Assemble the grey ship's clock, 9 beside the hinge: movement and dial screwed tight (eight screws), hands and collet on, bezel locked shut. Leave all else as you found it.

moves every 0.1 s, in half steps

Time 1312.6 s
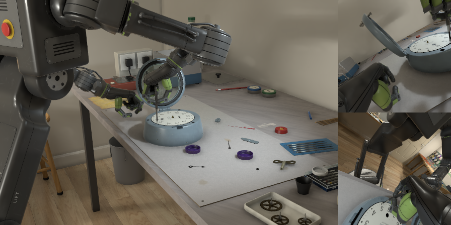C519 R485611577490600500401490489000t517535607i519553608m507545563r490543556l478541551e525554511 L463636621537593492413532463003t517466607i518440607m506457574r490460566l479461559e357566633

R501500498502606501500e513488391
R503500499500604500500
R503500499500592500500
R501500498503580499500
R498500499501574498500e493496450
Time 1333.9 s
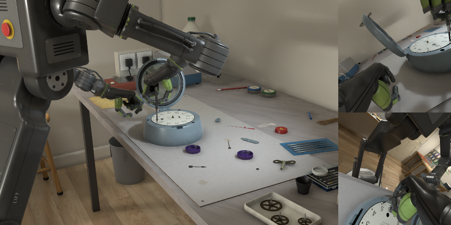C519 R485611576490599501401490492000t517535607i519553608m507545563r490543556l478541551e523559509 L463636621537593492413532463003t517466607i518440607m506457574r490460566l479461559e357566633

R501500498502598501500
R501500498503598499500
R501500498501596498500
R499500497500590500500
R497500498502584501500e488500442
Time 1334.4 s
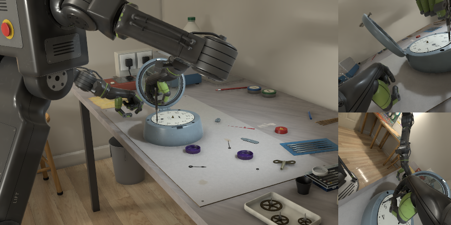C519 R486611577495599509431490572000t517535607i519553608m507545563r490543556l478541551e524555485 L463636621537593492413532463003t517466607i518440607m506457574r490460566l479461559e357566633

R497500498502580501500e470536448
R497502498500580500500e456562458
R499502497499584497500
R498502499499590497500
R500502500501596498500
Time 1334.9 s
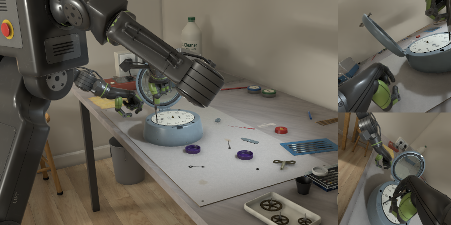C519 R486611577502599510501490599000t517535607i519553608m507545563r490543556l478541551e513569477 L463636621537593492413532463003t517466607i518440607m506457574r490460566l479461559e357566633

R501502498501598498500
R499502497499598497500
R499502497499598497500
R497502498498586499500
R495502497498550499500
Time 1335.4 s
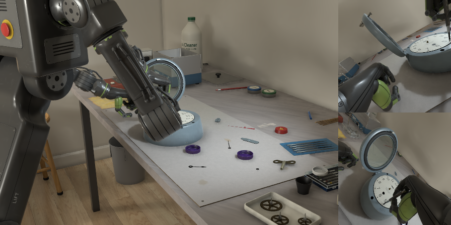C519 R487611576510599506577489562000t517535607i519553608m507545563r490543556l478541551e489593491 L463636621537593492413532463003t517466607i518440607m506457574r490460566l479461559e357566634

hold
hold
R502498497
R501494498500492500500
R500492500500456500500
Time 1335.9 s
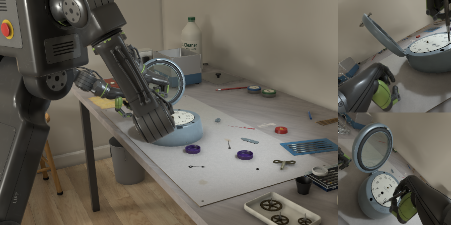C519 R487611576510599505580488558000t517535607i519553608m507545563r490543556l478541551e488594492 L463636621537593492413532463003t517466607i518440607m506457574r490460566l479461559e357566633

R500492500500416500500
R501494498500394500500
R499496497501392503500e605386436
R498496499501398503500
R497494501501406503500
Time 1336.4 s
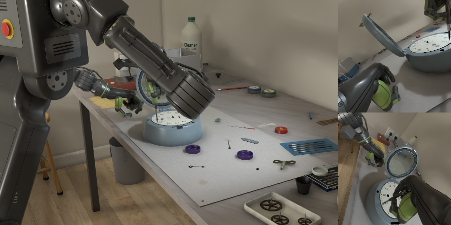C519 R487610576503599510505490599000t517535607i519552608m507545563r490543556l478541551e512571477 L463636621537593492412532463003t517466607i518440607m506457574r490460566l479461559e357565633

R497494501502412501500
R500494500503420502500
R500496500501424503500
R500496500502420501500
R496496502502412501500
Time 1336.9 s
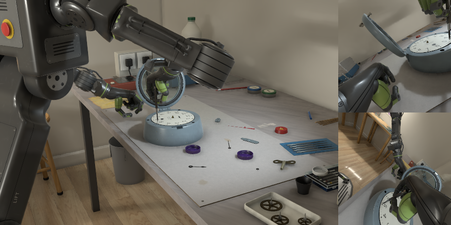C519 R486610576495599509434490575000t517535607i519552608m507545563r490543556l478541551e522559483 L463636621537593492413532463003t517466607i518440607m506457574r490460566l479461559e357566633

R494496501501406503500
R494496501499400502500
R496498499500394500500
R496498499500392500500e493498618
R496498499500392500500
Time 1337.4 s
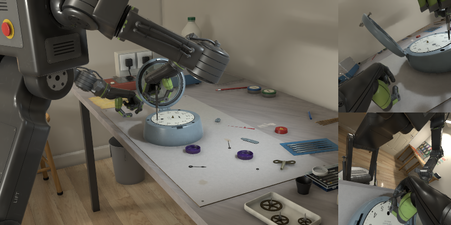C519 R485610576489599501401489491000t517535607i519552608m507545563r490543556l478541551e522561509 L463636621537593492412531463003t517466607i518440607m506457574r490460566l479461559e357566633

R497498498498392499500e482484613
R498500496498412499500e485478591
R499498497498454499500
hold
hold
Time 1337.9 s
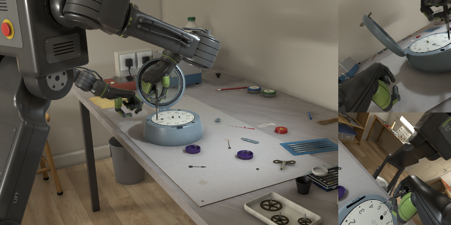C519 R485610576490599493424488436000t517535607i519552608m507545563r490543556l478541551e519558526 L463636621537593492413532463003t517466607i518440607m506457574r490460566l479461559e357566633

hold
hold
hold
hold
hold
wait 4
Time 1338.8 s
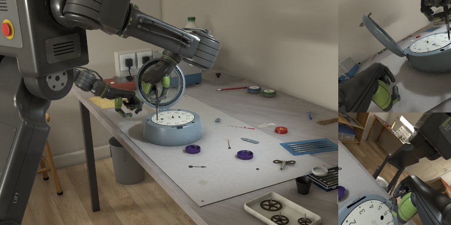C519 R485610576490599493424488436000t517535607i519552608m507545563r490543556l478541551e519558526 L463636621537593492413532463003t517466607i518440607m506457574r490460566l479461559e357566633

R498502496501492498500e502490508
R498504496501486498500e502482516
R499502497500488500500
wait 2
R498498499
hold
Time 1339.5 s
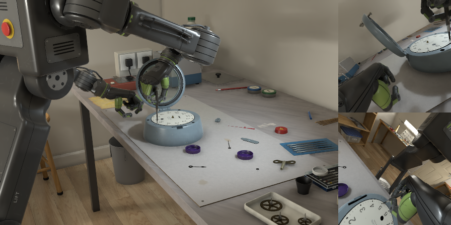C519 R485611576491599493429489431000t517535607i519552608m507545563r490543556l478541551e519556528 L463636621537593492413532463003t517466607i518440607m506457574r490460566l479461559e357566633

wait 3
R499500497
R499500497500502500500t503513493i503488492
R499500497500510500500
R498500499500522500500
R498500499500544500500
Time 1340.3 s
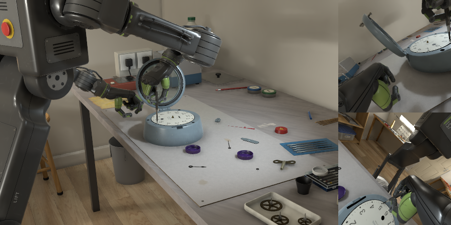C519 R485611576490599494421489440000t517535607i519553608m507545563r490543556l478541551e520556526 L463636621537593492413532463003t517466607i518440607m506457574r490460566l479461559e357566633

R499500497500566500500e520502441
R502500497503582499500
R502500497503592499500
R501500498500598500500
R501500498500598500500e511488401
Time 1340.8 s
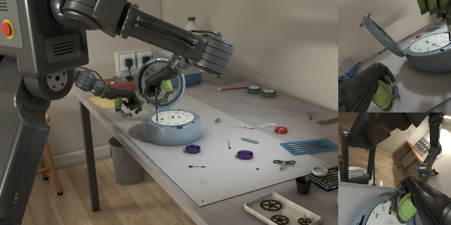C519 R485611576490599503402490517000t517535607i519553608m507545563r490543556l478541551e524557504 L463636621537593492413532463003t517466607i518440607m506457574r490460566l479461559e357566633

R501500498500598500500
R501500498500598500500
R501500498503588499500
R497500498503580499500
R495500497500576500500e481520453
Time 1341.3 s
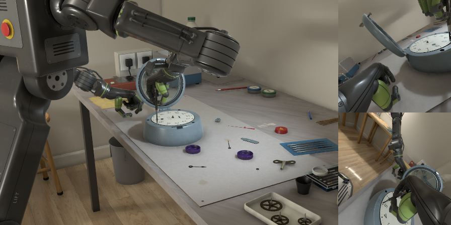C519 R486611576496599510446490584000t518535607i519553608m507545563r490543556l478541551e525552483 L463636621537593492413532463003t517466607i518440607m506457574r490460566l479461559e357566633

R494500498500574500500e462558456
R497502498501574498500e454570464
R498502499501584498500
R500502500501594498500
R500502500501598498500
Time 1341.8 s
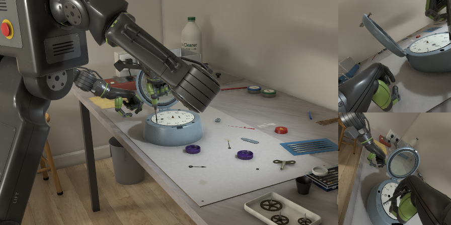C519 R486611576504599511520488597000t517535607i519553608m507545563r490543556l478541551e513570477 L463636621537593492413532463003t517466607i518440607m506457574r490460566l479461559e357566633

R501502498499600497500
R498502499498600499500
R497502498498598499500
R497502498498566499500
R495502497498526499500
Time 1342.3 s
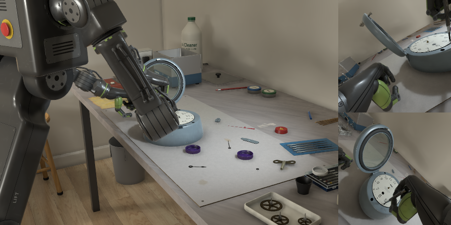C519 R487611576510599506581488557000t517535607i519553608m507545563r490543556l478541551e490593492 L463636621537593492413532463003t517466607i518440607m506457574r490460566l479461559e357566633

hold
hold
R501498498
R502494501499492502500e516492501
R502492501499456502500e552466465
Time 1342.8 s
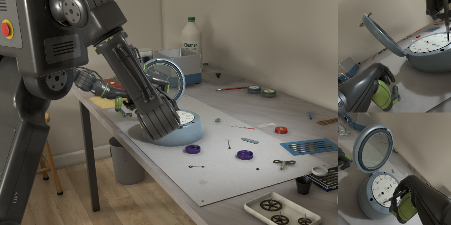C519 R487611576509599506578489562000t518535607i519552608m507545563r490543556l478541551e490593492 L463636621537593492413532463003t517466607i518440607m506457574r490460566l479461559e357566633

R500492500499414502500e587430431
R499494497500394500500e601402421
R499494497502392501500
R498496499501400503500
R497494501501406503500
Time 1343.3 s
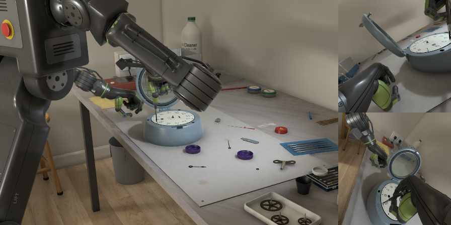C519 R486610576501600509497491600000t518535607i519552608m507545563r490543556l478541551e513570477 L463636621537593492413532463003t517466607i518440607m506457574r490460566l479461559e357566633

R497494501501412503500
R500494500502420501500
R502496501502422501500
R499498502501418503500
R496496502501414503500
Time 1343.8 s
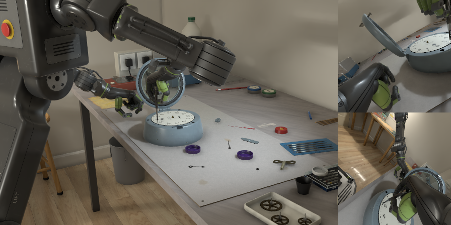C519 R486610577494600507428491569000t518535607i519552608m507545563r490543556l478541551e522558484 L463636621537593492413532463003t517466607i518440607m506457574r490460566l479461559e357566634

R494496501502408501500
R494496501502400501500
R494496498499392502500e496508610
R494498498500390500500
R496498499500392500500e487488616
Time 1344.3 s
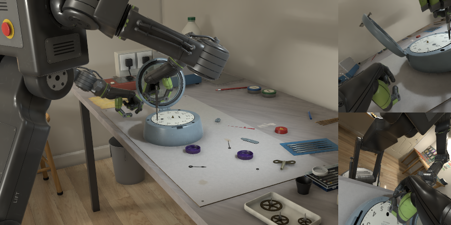C519 R485610576489599499402489481000t518535607i519552608m507545563r490543556l478541551e522561509 L463636621537593492413532463003t517466607i518440607m506457574r490460566l479461559e357565633

R497500498498392499500
R499498497498412499500e483480590
R499498497498454499500
R499498497
hold
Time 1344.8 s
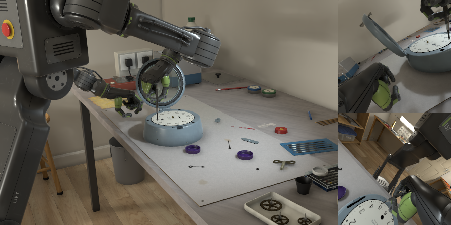C519 R485610576491599493424489436000t518535607i519552608m507545563r490543556l478541551e519557527 L463636621537593492413532463003t517466607i518440607m506457574r490460566l479461559e357566634

R499500497501500498500
hold
hold
hold
hold
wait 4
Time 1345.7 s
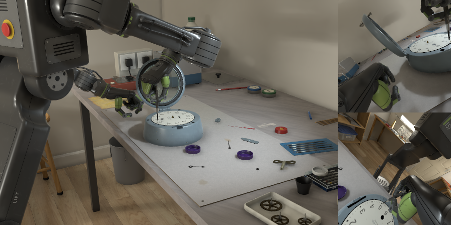C519 R485610576492599493424490436000t518535607i519552608m507545563r490543556l478541551e519557527 L463636621537593492413532463003t517466607i518440607m506457574r490460566l479461559e357566634

R497500498500512500500
R497504498500522500500
R498502496500516500500
hold
R498498499
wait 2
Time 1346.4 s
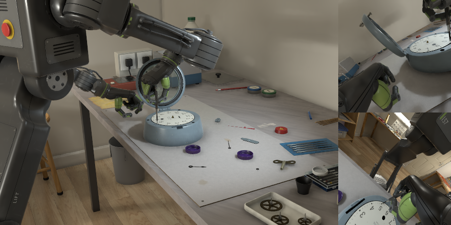C519 R485611576491599494418489444000t518535607i519552608m507545563r490543556l478541551e520558524 L463636621537593492413532463003t517466607i518440607m506457574r490460566l479461559e357566634

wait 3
R498500499
R498502499500502500500
R498502499500510500500t501513493
R501500498500522500500
R501500498500546500500
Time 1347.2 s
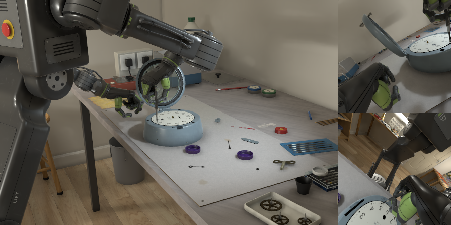C519 R485611576491599495413489451000t517535607i519553608m507545563r490543556l478541551e520559522 L463636621537593492413532463003t517466607i518440607m506457574r490460566l479461559e357566634

R503500499501570498500e517500432
R503500499501590498500
R503500499502600501500
R504500498502604501500
R504500498501604498500e508480397
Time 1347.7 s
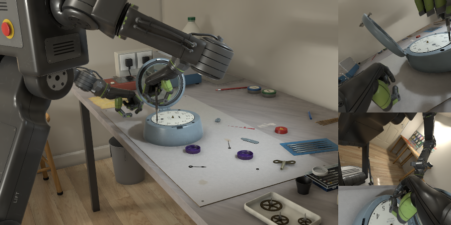C519 R486611577491600503405490530000t517535607i519553608m507545563r490543556l478541551e524558498 L463636621537593492413532463003t517466607i518440607m506457574r490460566l479461559e357566633

R502500497501596498500
R499500497502588501500
R499500497502584501500e483508438
R498500496500580500500e466540446
R495500497500580500500e448570456
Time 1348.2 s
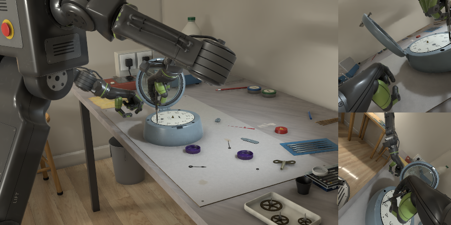C519 R487611577496600509457490590000t517535607i519553608m507545563r490543556l478541551e521558480 L463636621537593492412532463003t517466607i518440607m506457574r490460566l479461559e357566633

R497502498501586498500e435588468
R499502497501592498500
R502502497501600498500
R501502498499604497500
R499502497499606497500
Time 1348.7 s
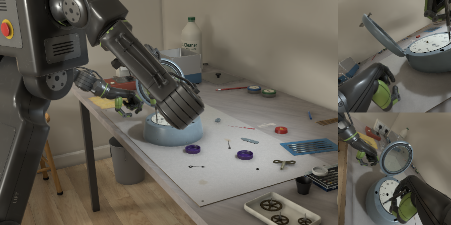C519 R487611576505599510541489591000t517535607i519553608m507545563r490543556l478541551e501583479 L463636621537593492413532463003t517466607i518440607m506457574r490460566l479461559e357566633

R498502496499606497500
R496502495498576499500
R495502497498534499500
hold
hold
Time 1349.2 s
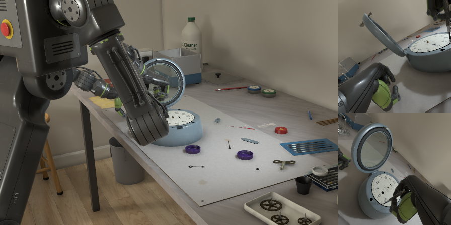C519 R487611576509599506582489557000t517535607i519553608m507545563r490543556l478541551e484596491 L463636621537593492413532463003t517466607i518440607m506457574r490460566l479461559e357566633

hold
R498498499497500498500
R499492502497492498500
R501492503498456499500
R500492500498416499500e590440433
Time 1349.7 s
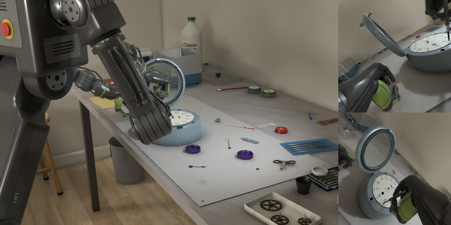C519 R487610576510599505573489568000t517535607i519553608m507545563r490543556l478541551e488594489 L463636621537593492413532463003t517466607i518440607m506457574r490460566l479461559e357566633

R499494497500396500500e610410425
R499494497501392503500
R497496498501396503500
R496496499501404503500
R499496502502410501500
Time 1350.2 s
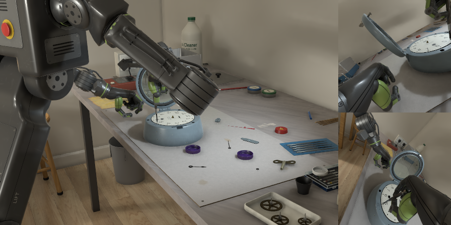C519 R486610576502600509487491599000t517535607i519553608m507545563r490543556l478541551e513569476 L463636621537593492413532463003t517466607i518440607m506457574r490460566l479461559e357566633

R499494502503414502500
R500494500501416503500
R500496500501414503500
R496496502501410503500
R494496501502404501500
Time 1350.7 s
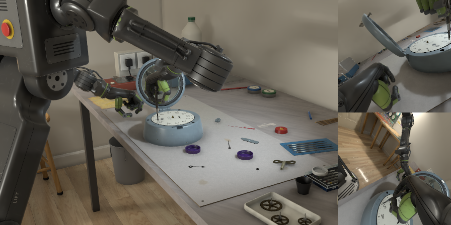C519 R486610577494600508420490559000t517535607i519553608m507545563r490543556l478541551e521562488 L463636621537593492412532463003t517466607i518440607m506457574r490460566l479461559e357566633

R496496499502398501500
R496498499500394500500
R496498499500392500500e496490618
R497498498498392499500
R497498498498392499500e486474611
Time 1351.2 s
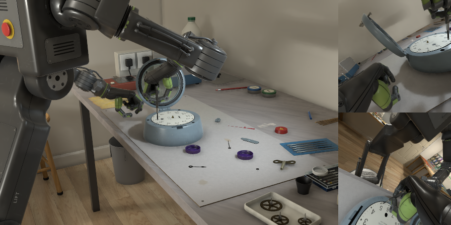C519 R486610576489599499406490466000t517535607i519553608m507545563r490543556l478541551e520562516 L463636621537593492413532463003t517466607i518440607m506457574r490460566l479461559e357566633

R497500498498424499500e491472578
R501498498498468499500
R501498496
hold
hold
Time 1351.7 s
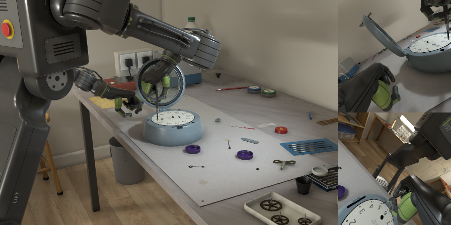C519 R485610576490599495424489436000t517535607i519553608m507545563r490543556l478541551e519558526 L463636621537593492413532463003t517466607i518440607m506457574r490460566l479461559e357566633

hold
hold
hold
hold
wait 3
R497492508500532500500
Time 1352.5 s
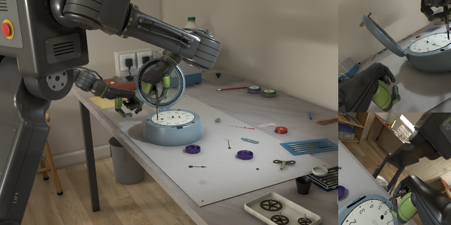C519 R485610576490599495422489439000t517535607i519553608m507545563r490543556l478541551e519558526 L463636621537593492413532463003t517466607i518440607m506457574r490460566l479461559e357566634

R497488515498564499500
R499488516498576499500
R500494514500578500500
R498496513500578500500e513500437
R496498514500578500500
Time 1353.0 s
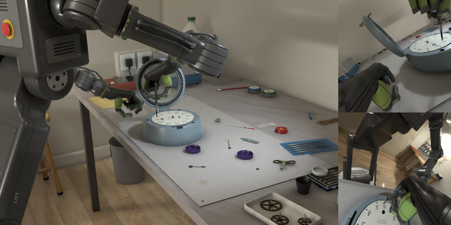C519 R485608581489599501401489506000t517535607i519553608m507545563r490543556l478541551e522559511 L463636621537593492413532463003t517466607i518440607m506457574r490460566l479461559e357566633

R496498514500576500500
R497498512503576499500
R497498512503576499500
R497498512500578500500
R498498511500576500500
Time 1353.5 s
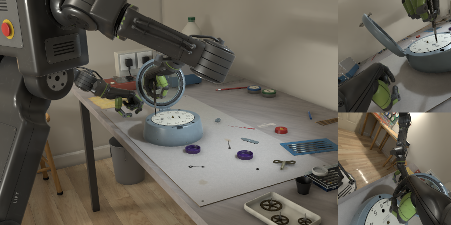C519 R485608585493599508429490570000t517535607i519553608m507545563r490543556l478541551e523559495 L463636621537593492413532463003t517466607i518440607m506457574r490460566l479461559e357566633

R495498511501576498500
R493498510500576500500
R493498510500574500500
R494498513501574498500
R495498511501578498500
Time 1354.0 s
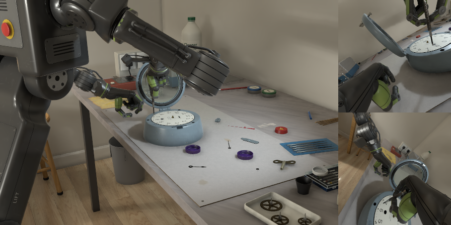C519 R484608589500599511491489599000t517535607i519553608m507545563r490543556l478541551e519565490 L463636621537593492413532463003t517466607i518440607m506457574r490460566l479461559e357566633

R497498512501580498500
R497498512501578498500
R495502511500576500500
R496508509498570499500
R498508503497546498500
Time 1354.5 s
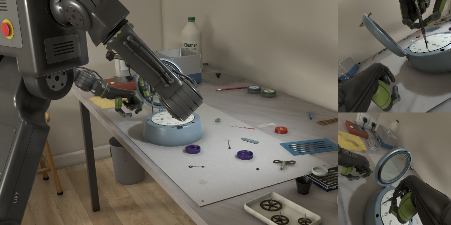C519 R483609592507599510555488583000t517535607i519553608m507545563r490543556l478541551e505584501 L463636621537593492413532463003t517466607i518440607m506457574r490460566l479461559e357566633

hold
R499500497498504499500
hold
hold
hold
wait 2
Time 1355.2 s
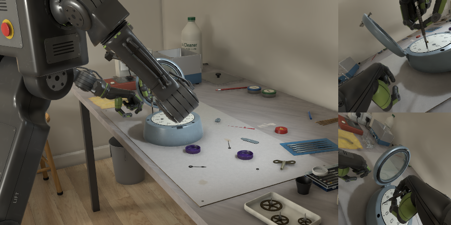C519 R483609592508599509558489581000t517535607i519553608m507545563r490543556l478541551e502585503 L463636621537593492413532463003t517466607i518440607m506457574r490460566l479461559e357566633

R499504497500496500500
R501506496500494500500
R501504496
R499500497500498500500
hold
hold
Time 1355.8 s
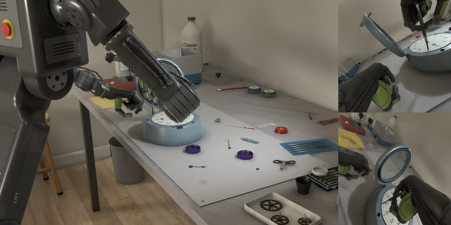C519 R483611591507599509555489583000t517535607i519553608m507545563r490543556l478541551e503585502 L463636621537593492413532463003t517466607i518440607m506457574r490460566l479461559e357566633

hold
hold
hold
hold
hold
R498498496
hold
hold
R498498499
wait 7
R498500499500508500500
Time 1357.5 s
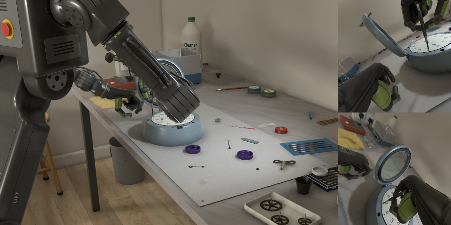C519 R483611591507599509555489583000t517535607i519553608m507545563r490543556l478541551e503585501 L463636621537593492413532463003t517466607i518440607m506457574r490460566l479461559e357566633

R499500497500518500500
R499500497501528498500e481514521
R498500499501534498500
R500500500500542500500
R501500498500548500500
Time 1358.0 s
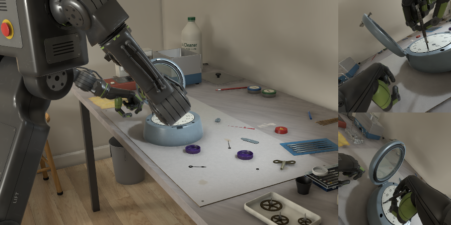C519 R483611591509599507576488564000t517536607i519553608m507545563r490543556l478541551e496590508 L463636621537593492413532463003t517466607i518440607m506457574r490460566l479461559e357566633

R499500497498532499500
R498500499498512499500
hold
hold
R501496498
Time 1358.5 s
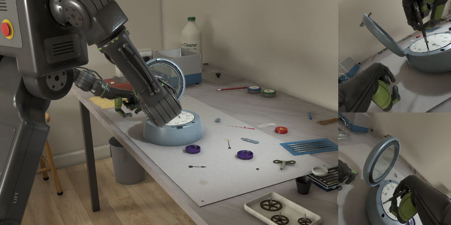C519 R483611591510599505585489552000t517535607i519553608m507545563r490543556l478541551e492592512 L463636621537593492413532463003t517466607i518440607m506457574r490460566l479461559e357566633

R502492501501492498500
R501490503501456498500
R500492500500416500500e579454435
R501494498499398502500e595432422
R499496497499396502500
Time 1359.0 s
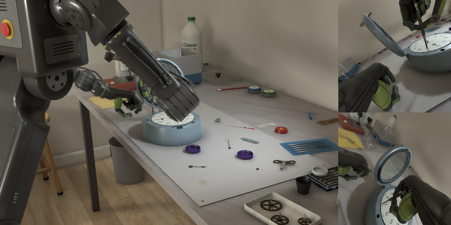C519 R483610592508599508548489587000t517535607i519553608m507545563r490543556l478541551e505583501 L463636621537593492413532463003t517466607i518440607m506457574r490460566l479461559e357566633

R498496499501396503500
R497496498501396503500
R498494499503406502500
R500494500502418504500
R500494500501422503500
